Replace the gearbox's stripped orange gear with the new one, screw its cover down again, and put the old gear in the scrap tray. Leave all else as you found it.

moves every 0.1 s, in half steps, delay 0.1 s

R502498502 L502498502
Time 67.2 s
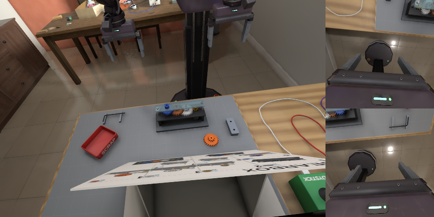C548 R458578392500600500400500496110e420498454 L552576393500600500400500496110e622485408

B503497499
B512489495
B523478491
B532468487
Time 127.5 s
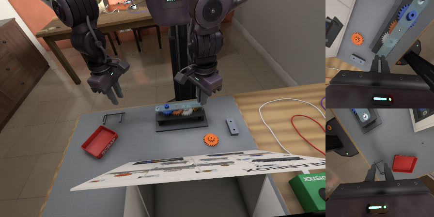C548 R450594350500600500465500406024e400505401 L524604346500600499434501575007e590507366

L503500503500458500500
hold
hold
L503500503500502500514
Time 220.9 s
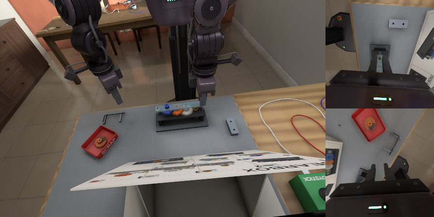C548 R450594350500600500447500585024e404496401 L524604347500600501520501402014e586497367

L503500503500392500500
L504500501500390500500
L502500502500390500500
L502498502498392498500e505524495
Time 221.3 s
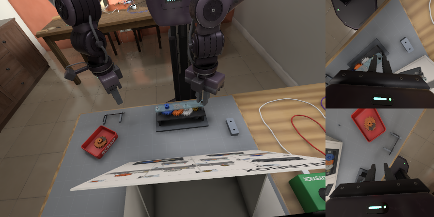C548 R450594350500600500447500585024e404496401 L524604347499600501586501449014e589505366

L502498502500392498500
L502500502500392500500e500510498
L502500502500392500500e498500500
L502498502500392500500e496498499
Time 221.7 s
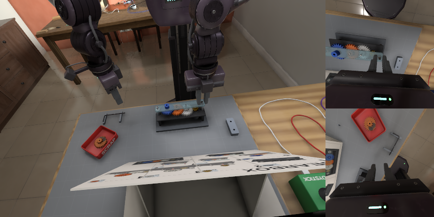C548 R450594350500600500447500585024e404496401 L524604347500600500596500528014e590507366

L502498502500392500500e496500499
L503500503500392500500e496504499
L502500502500392500500e496500499
L502498502500392500500
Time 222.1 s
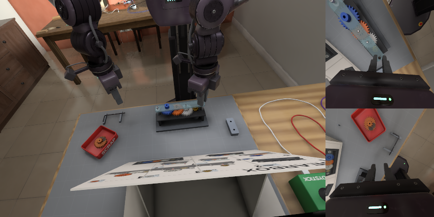C548 R450594350500600500447500585024e404496401 L524604347500600500545500589014e590507366

L502498502500392500500e496500499
L503500503500392500500
L502498502500392500500e498500500
L502498502500392500500e496500499
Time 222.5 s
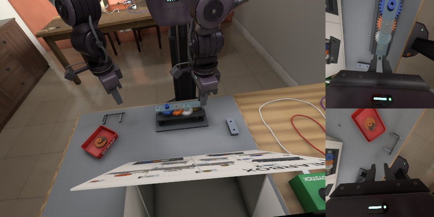C548 R450594350500600500447500585024e404496401 L524604347500600500465500594014e590507366

L502496500500392500500e492492500
L502500502502392500500e496500499
L502500502500398500500
L503498503500438500500
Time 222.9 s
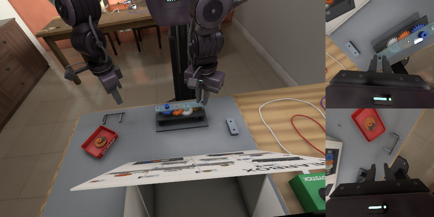C548 R450594350500600500447500585024e404496401 L524604347500600500409500540014e590508366

L504498501500478500500
hold
L502500502
hold
hold
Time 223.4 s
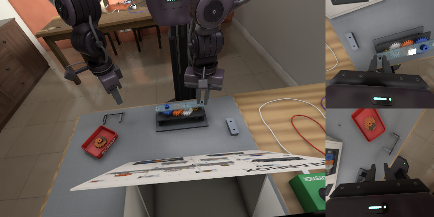C548 R450594350500600500447500585024e404496401 L524604347500600500405500531014e591509366

L502498502500500500486
hold
hold
hold
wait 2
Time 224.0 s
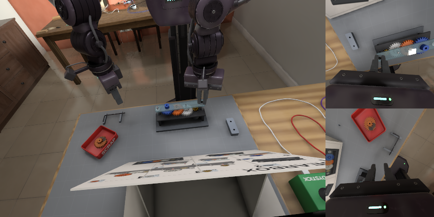C548 R450594350500600500447500585024e404496401 L524604347500600500405500531007e590509366

L502500502500526500500e494488501
L502500502500568500500
L502500502500598500500
L502500502500608500500e487474503
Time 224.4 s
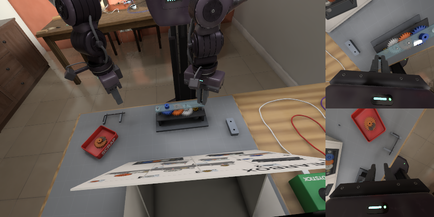C548 R450594350500600500447500585024e404496401 L524604347500600500427500569007e589505366

L502500502500608502500
L502500502500608502500
L502500502500608500500e483472504
L502500502500608500500
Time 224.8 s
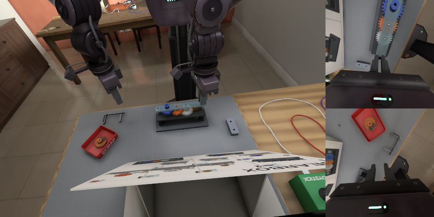C548 R450594350500600500447500585024e404496401 L524604347500600500501500600007e587499367

L502500502500608500500
L502500502500608500500e482474506
L502500502500608502500
L502500502500610502500
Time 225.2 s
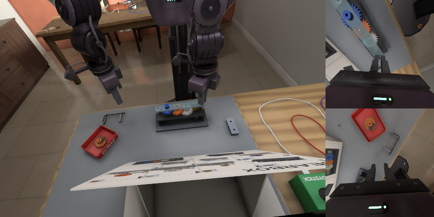C548 R450594350500600500447500585024e404496401 L524604347500600501574500567007e583493369

L502500502498610500500
L502500502498608500500e487488503
L502500502500608500500e498504498
L502498502502608500500
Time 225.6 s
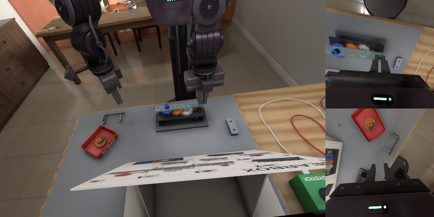C548 R450594350500600500447500585024e404496401 L524604347500600500600500491007e581490370

L502498502502608502500e500500500
L502498502500608502500e503508497
L503498503500608502500e500504498
L503498503500608502500e500504498
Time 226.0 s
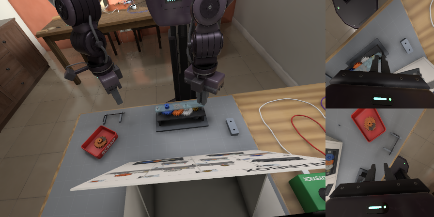C548 R450594350500600500447500585024e404496401 L524604347500600500561500421007e581490370

L503498503500608500500e496502499
L503498503500608500500e497506497
L503498503500608500500e498504498
L503498503500608500500e496500499
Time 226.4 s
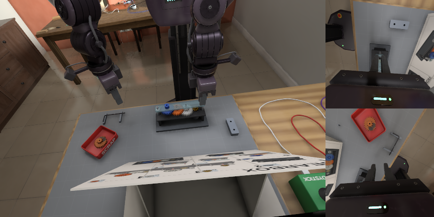C548 R450594350500600500447500585024e404496401 L524604347500600500484500401007e581490370

L502498502500608500500e500504498
L502498502500608500500
L502498502500610502500
L502498502500610502500
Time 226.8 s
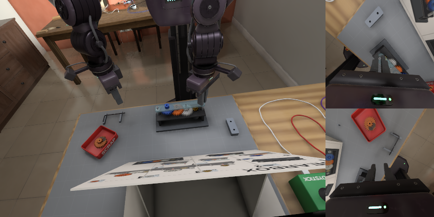C548 R450594350500600500447500585024e404496401 L524604347500600500417500445007e580488370

L502498502500584500500
L502498502500540500500
hold
hold
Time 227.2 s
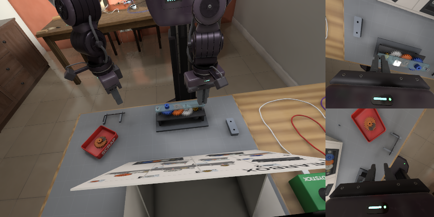C548 R450594350500600500447500585024e404496401 L524604347500600501402500480007e578486372

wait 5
L500498502500500500514
L500498502500500500507
hold
hold
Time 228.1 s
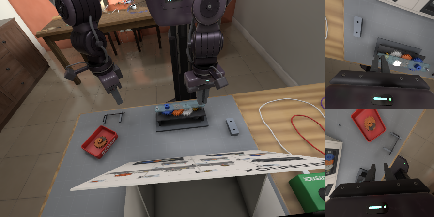C548 R450594350500600500447500585024e404496401 L524604347500600501402500480017e577486372

hold
hold
L503498503498476500500
L503500503500432500500
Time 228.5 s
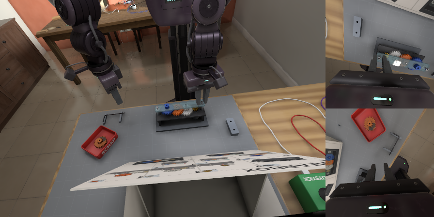C548 R450594350500600500447500585024e404496401 L523604347500600500404500473014e578486371

L503500503500402500500
L504498501500394500500
L502498502500392500500
L502500502500392500500
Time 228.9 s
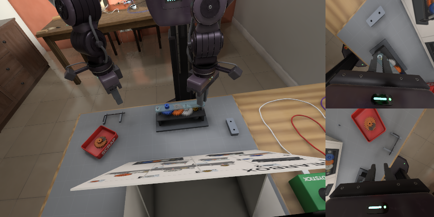C548 R450594350500600500447500585024e404496401 L524604347500600500450500413014e583492369

L502500502500392500500
L502500502500390500500
L502498502500392498500
L502498502500392498500e506524493
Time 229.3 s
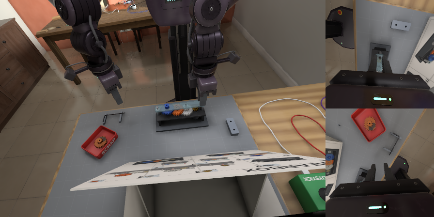C548 R450594350500600500447500585024e404496401 L524604347500600501530501405014e587499367

L502500500500392500500
L503500503500392500500
L503500503500392500500
L502498502498392500500e503522497
